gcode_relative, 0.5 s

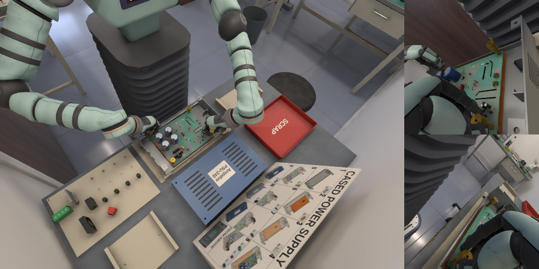R 330 -212 49, 0 -1 -100, -3 100 -1, 8, tips 12 28 104, 18 48 106, 3 49 105. L 469 -27 47, 0 -1 -100, 72 69 -1, 8, tips 14 -28 105, 18 -50 106, 3 -47 105. Base. Camera 699 -352 731, -31 37 -88, 65 75 8

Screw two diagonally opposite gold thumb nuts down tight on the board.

T1 G91 G1 X0.7 Y0.2 Z0.1 A0.3 B-0.2 C-5.7 S0.0
T1 M100 (thumb) 0.0 -3.2 1.5
T1 M100 (index) 0.3 1.6 0.3
T2 G91 G1 X-0.2 Y0.9 Z0.0 A0.1 B0.2 C-3.9 S0.0
T2 M100 (thumb) 0.0 -1.0 -0.6
T2 M100 (middle) 0.6 -1.8 0.7
